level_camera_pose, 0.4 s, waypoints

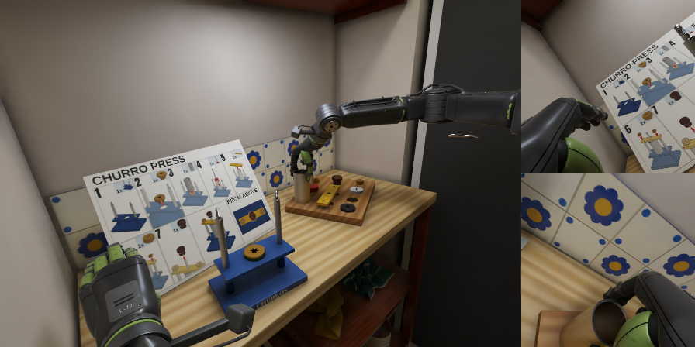R 118 286 785, -1 100 0, -50 -1 87, 54, tips 16 18 124, 23 92 128, 6 80 126, -10 41 63, -21 40 57. L -219 276 302, -45 64 63, 37 77 -52, 96, tips 15 12 123, 21 -106 124, 4 -106 125, -13 -107 122, -28 -104 102. Base. Camera 407, -3 32 95, 100 9 0
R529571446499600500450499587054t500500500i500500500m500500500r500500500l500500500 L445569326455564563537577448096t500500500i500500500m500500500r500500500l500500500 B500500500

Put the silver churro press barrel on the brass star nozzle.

R529571446499600500450499587034t500521495i500493500m499481495r500500495l501501497
